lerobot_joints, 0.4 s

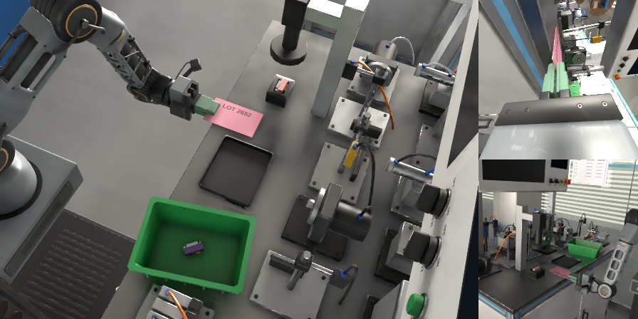R joints 20 50 112 71 -84 73, 435 -328 873, -1 -100 -1, 1 -1 100, 1. Torso joints 447. Camera -205 -614 1769, 51 16 -85, 39 -92 6
{"j1.pos": 20.4, "j2.pos": 50.4, "j3.pos": 111.7, "j4.pos": 71.0, "j5.pos": -83.6, "j6.pos": 72.5, "grip.pos": 2, "t1.pos": 447.4}

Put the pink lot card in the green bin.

{"j1.pos": 20.5, "j2.pos": 48.5, "j3.pos": 112.6, "j4.pos": 71.0, "j5.pos": -83.3, "j6.pos": 71.6, "grip.pos": 0, "t1.pos": 447.5}
